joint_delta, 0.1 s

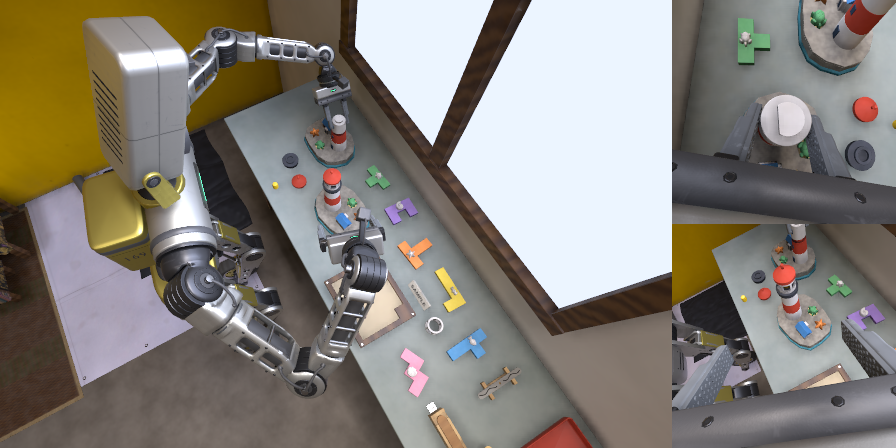R joints 43 46 -11 117 -78 97 -27, 392 -167 360, 10 73 -67, 99 -14 0, 110. L joints 76 51 -88 67 -57 70 -82, 528 259 158, 2 -60 -80, -100 -4 0, 45. Torso joints 439. Base. Camera 253 -471 1175, 13 36 -92, 94 -34 0

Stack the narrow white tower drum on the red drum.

R499500500500500500499500 L490496501493500494492494 B500500500
